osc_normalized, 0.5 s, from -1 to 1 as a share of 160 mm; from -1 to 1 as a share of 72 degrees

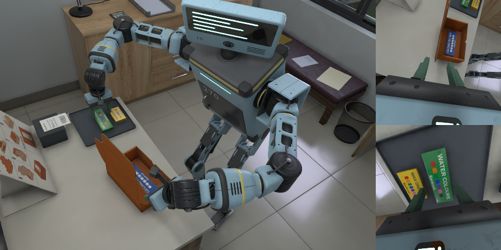R 472 -399 55, -1 1 -100, 99 -16 -1, 68. L 624 193 227, 1 -64 -77, -100 -1 0, 44. Base. Camera 955 610 1081, -52 -48 -71, -73 68 8

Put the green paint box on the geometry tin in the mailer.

[0.031, 0.040, -0.165, 0.001, 0.000, -0.006, -0.23, 0.000, 0.000, 0.000, 0.000, 0.000, 0.000, 0.20, 0.000, 0.000, 0.000]
